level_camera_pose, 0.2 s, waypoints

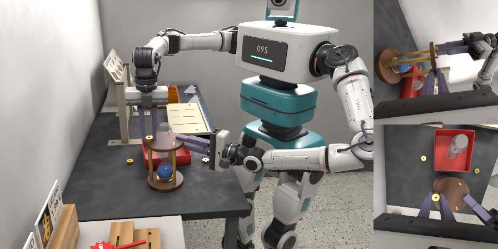R -122 461 904, 0 100 0, 100 0 10, 23. L -20 483 923, -87 0 49, 0 -100 0, 10. Base. Camera 645, 0 42 91, 100 0 0
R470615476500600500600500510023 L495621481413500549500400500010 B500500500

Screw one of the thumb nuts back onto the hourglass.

R470615476500600500600500510035 L495621481412500548500400500001
